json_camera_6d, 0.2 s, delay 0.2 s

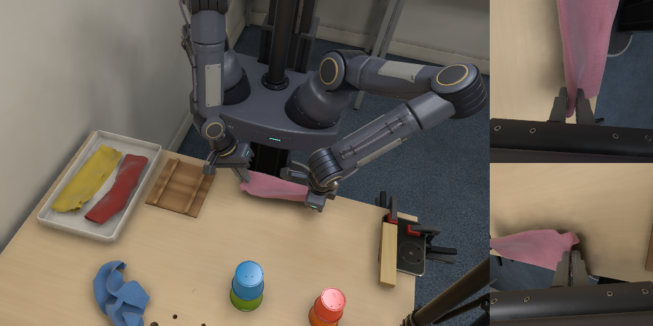R 0 42 1213, 40 63 66, -86 1 50, 3. L 189 101 1168, 3 41 91, 31 -87 38, 11. Base. Camera 988, 6 -64 -76
{"right": {"position": [0.000, 0.042, 1.213], "rotation": [-0.311, 0.773, -0.552, -0.863, 0.012, 0.504], "gripper": 0.003}, "left": {"position": [0.189, 0.101, 1.168], "rotation": [-0.949, -0.273, 0.156, 0.313, -0.871, 0.380], "gripper": 0.011}, "base": [0.000, 0.000, 0.000]}

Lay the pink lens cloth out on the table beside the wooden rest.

{"right": {"position": [-0.010, 0.068, 1.192], "rotation": [-0.308, 0.743, -0.594, -0.867, 0.037, 0.496], "gripper": 0.003}, "left": {"position": [0.177, 0.128, 1.146], "rotation": [-0.949, -0.272, 0.158, 0.313, -0.866, 0.391], "gripper": 0.008}, "base": [0.000, 0.000, 0.000]}
